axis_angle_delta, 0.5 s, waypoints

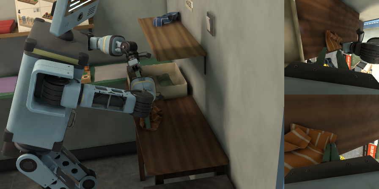R 416 6 18, 3 -33 -94, 3 -94 33, 2. L 425 222 147, 19 -64 -75, -25 -77 59, 33. Base. Camera 252 -1578 994, 8 89 -45, 99 -13 -8

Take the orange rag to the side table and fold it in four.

right position: 0.0 0.3 -0.2; rotation: -1.00 0.04 -0.04 2.7; gripper: 0.1
left position: 0.0 0.0 0.0
base: 0.0 0.0 0.0
